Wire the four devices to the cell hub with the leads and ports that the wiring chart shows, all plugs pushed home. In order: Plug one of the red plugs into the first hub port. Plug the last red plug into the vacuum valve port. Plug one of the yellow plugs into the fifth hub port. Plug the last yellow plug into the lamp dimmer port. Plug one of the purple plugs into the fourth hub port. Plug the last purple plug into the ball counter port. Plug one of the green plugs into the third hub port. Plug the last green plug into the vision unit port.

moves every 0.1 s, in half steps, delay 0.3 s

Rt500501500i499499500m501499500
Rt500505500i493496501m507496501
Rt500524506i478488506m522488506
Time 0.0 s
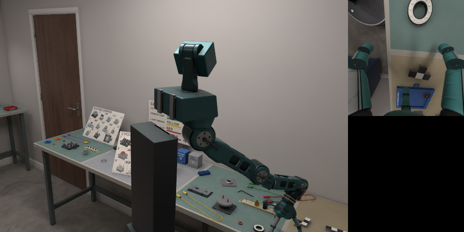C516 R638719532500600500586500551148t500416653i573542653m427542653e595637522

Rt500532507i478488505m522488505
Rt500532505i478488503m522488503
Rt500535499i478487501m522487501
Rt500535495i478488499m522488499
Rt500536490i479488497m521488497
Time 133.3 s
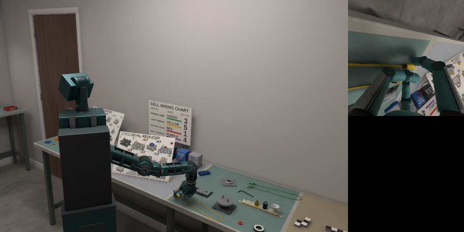C516 R518732620461581544447441561025t500522625i517510653m482510653e467667591

Ri487492495m513492496
Rm516491492
Rm518490489
Rm516491491
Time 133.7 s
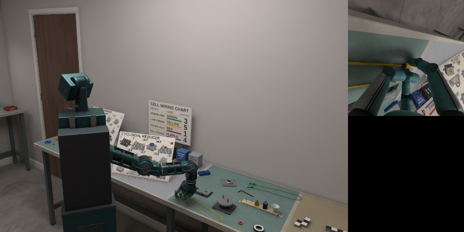C516 R518731620461581545447441561018t500522625i513508656m488507655e467667591

Rm515492491
hold
Rm513493492
hold
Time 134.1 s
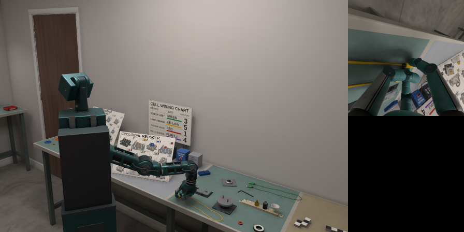C516 R518731620461581545447441561017t500522625i513507656m489506655e467667591

R498500499
R498492499498500499500
R500484500
R500476500
R504472501501502496500
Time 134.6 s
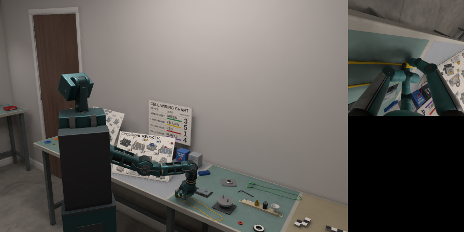C516 R518731620461581544447441561016t500522625i513508656m489506654e466668591

R506470502505506493500
R509460504506508490500
R513444505508510484500
R517428506509512476500
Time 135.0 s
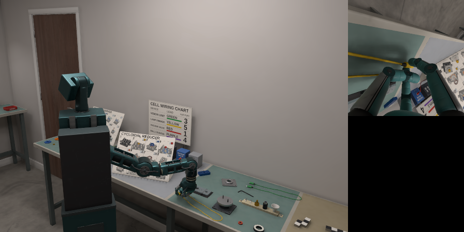C516 R519725620465582546446442562017t500522625i513508656m489506654e465670591

R519416507512514470500
R519400507512516464500
R518388509512516458500
R515378510514516452500
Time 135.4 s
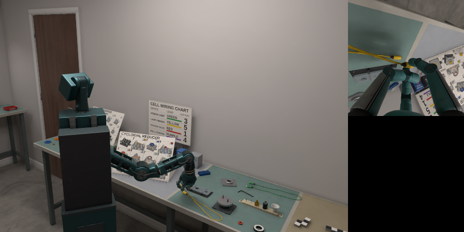C516 R523711622483583553442448563016t500522625i513508656m489506654e462676590

R512368509516518448500
R504360506516520446500
R497356503516520446500
R487356499516520446500
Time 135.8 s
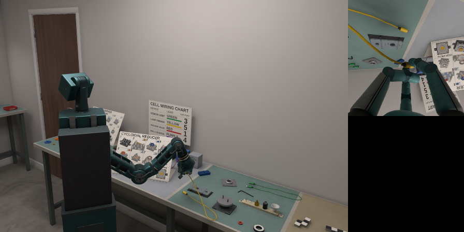C516 R527685624519577561435463567017t500522625i513508656m489506654e459680590

R482358497516520448500
R476360495517522451500
R475362493517522455500
R474366490518524458500
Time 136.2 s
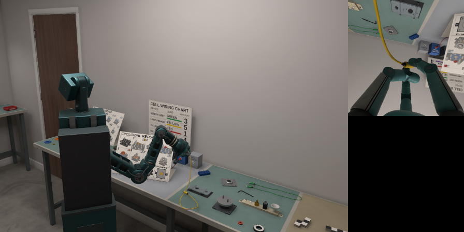C516 R526654623555555563435481574016t500522625i513508656m490506654e458680594

R474368490519524462500
R476368495519522467500
R480370497520520471500
R482372497521520474500
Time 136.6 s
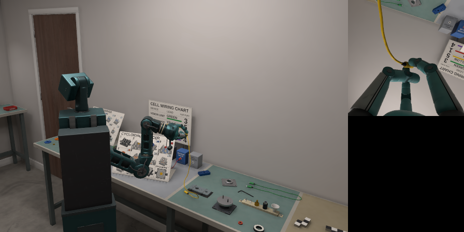C516 R521625621578527556444490582016t500522625i514508656m490506654e461673601

R484372498519522477500
R485372499521522480500
R487372499519522484500
R489374502516522487500
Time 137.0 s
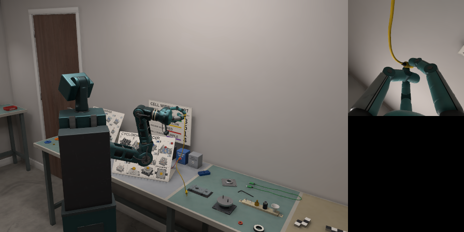C516 R517596620589503546455488588016t500522625i514508656m490506654e464658612

R489376502515522489500
R483380504513522490500
R475384510512520492500
R463388518509518493500
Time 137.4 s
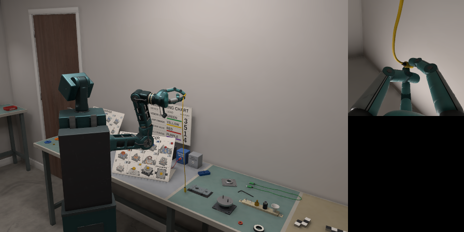C516 R515569620595489531468480593016t500522625i514508656m490506654e462637624

R453394527509516493500
R436402538508512495500
R423410545506508496500
R410418549506504496500
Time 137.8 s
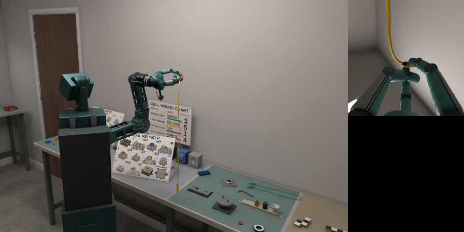C516 R508545623597483517479475594016t500522625i514508656m490506654e453617634

R405424551
R402432548503498497500
R404436544503496497500
R411442541501496496500
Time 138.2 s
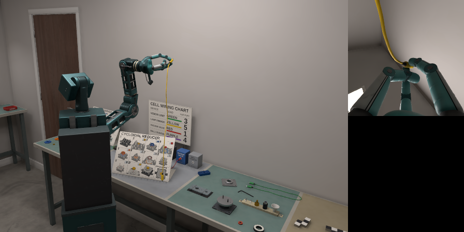C516 R490528633597480512482471594016t500522625i514508656m490506654e433600645

R421446538497496497500
R433452534495496496500
R444458528493496495500
R462472520493500497500
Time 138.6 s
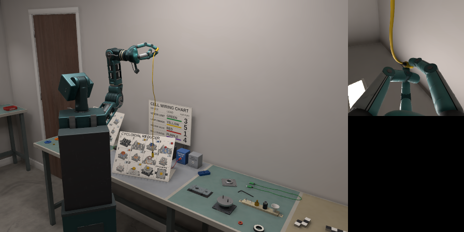C516 R469514643597478515479472594016t500522625i514508656m490506654e412588649

R476482512494502498500
R490492505496502499500
hold
hold
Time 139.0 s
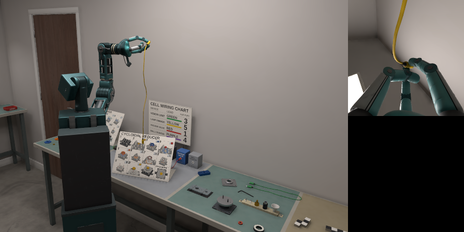C516 R462508647596477515479476595016t500522625i514508656m490506654e402583647

R502500501
hold
hold
hold
